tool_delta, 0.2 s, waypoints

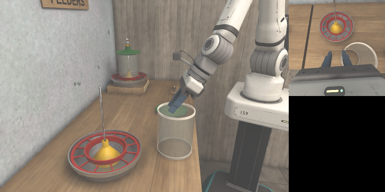R 90 284 614, -55 84 5, 8 0 100, 32. Base. Camera 1296, 0 37 93, 100 1 0

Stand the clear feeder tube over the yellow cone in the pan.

R468512489499500499500 B501500500
